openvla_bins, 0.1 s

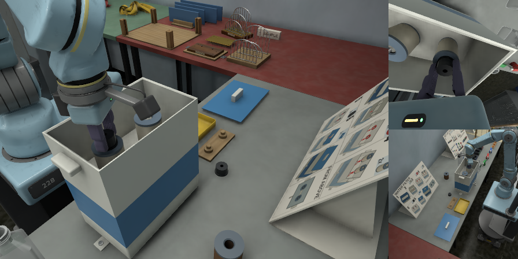R -146 20 434, 2 78 63, -11 62 -77, 29. Camera 516, -2 -78 -63

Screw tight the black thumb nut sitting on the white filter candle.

128 128 128 128 130 130 68
